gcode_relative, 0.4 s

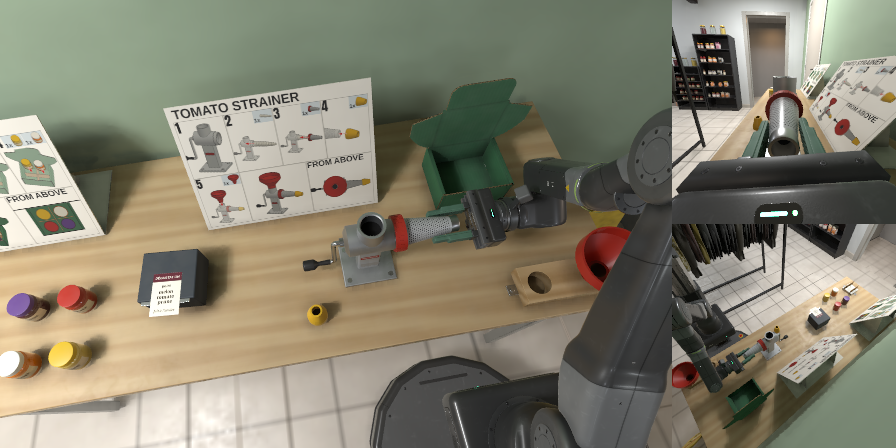R 470 97 149, 0 100 0, 99 0 11, 41. Base. Camera 188 325 844, 42 -4 -90, -17 -98 -3

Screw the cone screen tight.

G91 G1 X-0.5 Y0.2 Z0.1 A0.3 B0.0 C0.1 S65.1
